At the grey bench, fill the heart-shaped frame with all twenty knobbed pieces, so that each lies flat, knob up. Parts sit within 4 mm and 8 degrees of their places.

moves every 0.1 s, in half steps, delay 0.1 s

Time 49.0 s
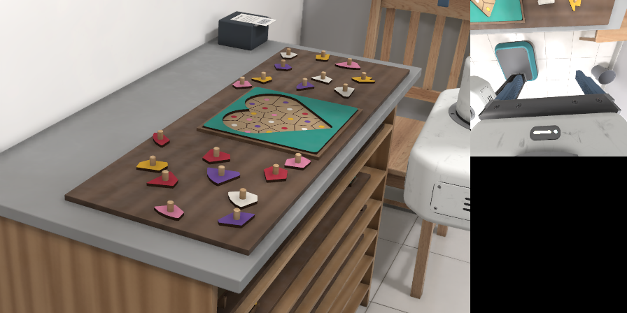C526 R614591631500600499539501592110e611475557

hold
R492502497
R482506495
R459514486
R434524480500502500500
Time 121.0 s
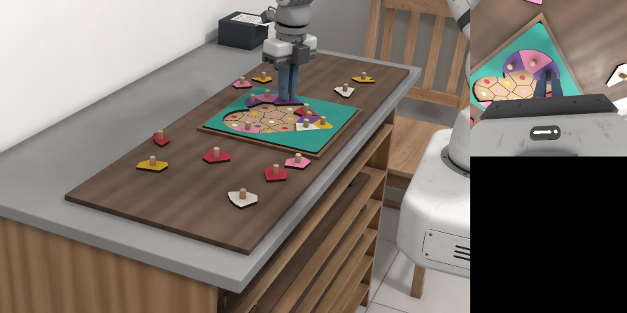C526 R536647631501600500580499560009e570517581

R500500500500500500511
hold
hold
hold
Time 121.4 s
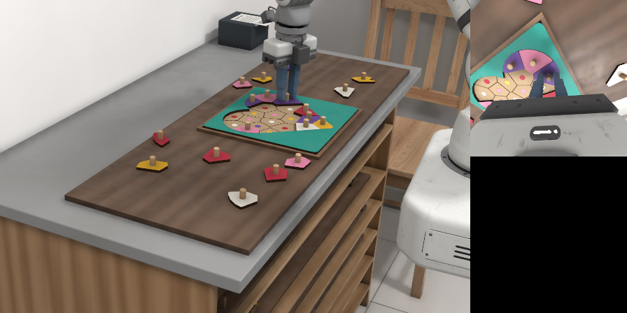C526 R536647631501600500580499560020e569517581

R500498500
R500488500
R502476501
R505464503500504500500
R513462506500512500500
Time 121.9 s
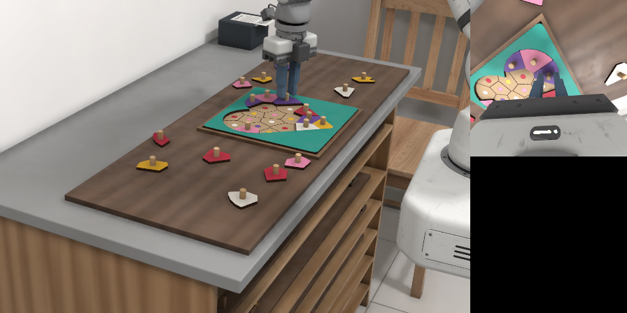C526 R536645631501600500580499560020e570516580

R528472516500530500500
R547486527500548500500
R570496543500568500500
R585500553500584500500
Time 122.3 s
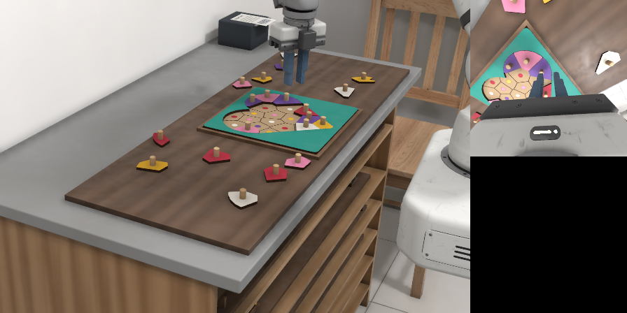C526 R540640634501600500588499548020e574513579

R594500557500594500500
R594500557500596500500
R583502552502586501500
R572506544502572501500
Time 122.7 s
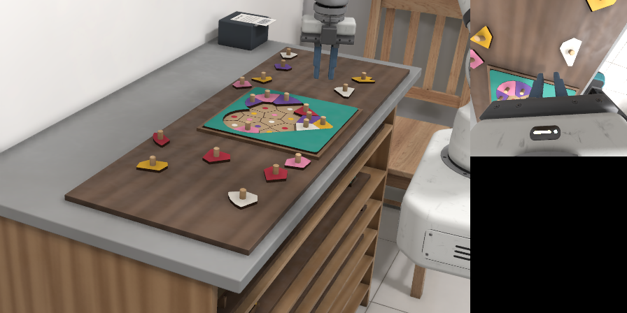C526 R559640645501600500599499484020e583514585

R550508529500552500500
R531508519500532500500
R513506509501514498500
hold
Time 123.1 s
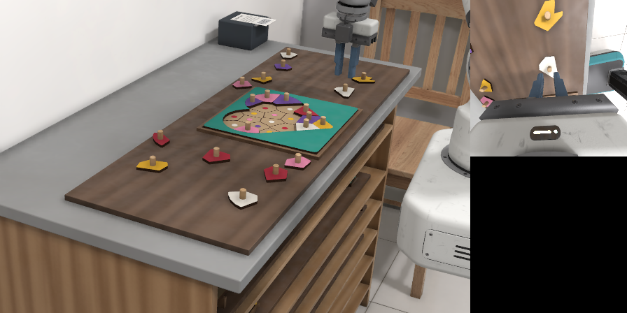C526 R570641652500600500585500448020e589516589

R500500500500500500500
hold
R500498500
hold
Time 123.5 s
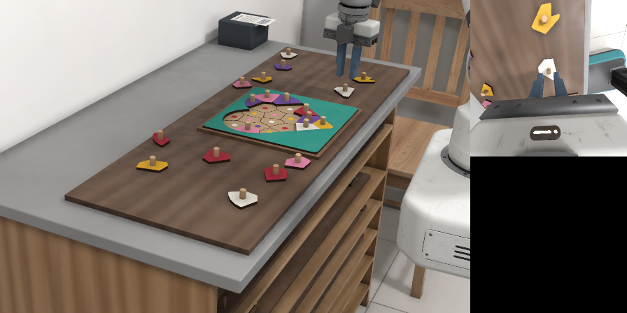C526 R571642652500600500584500446020e589516589

hold
R502512501
R502526501
R502536501
R500534500500500500489
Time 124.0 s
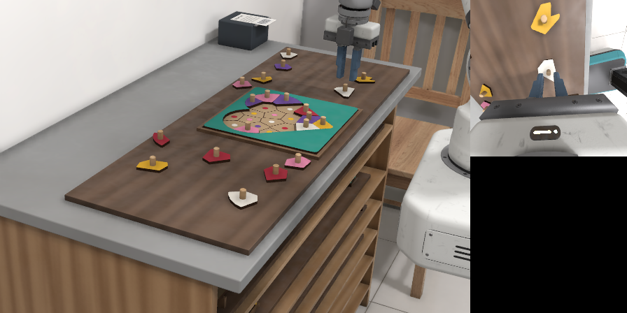C526 R571644652500600500584500446020e589517590

R500524500
hold
hold
hold
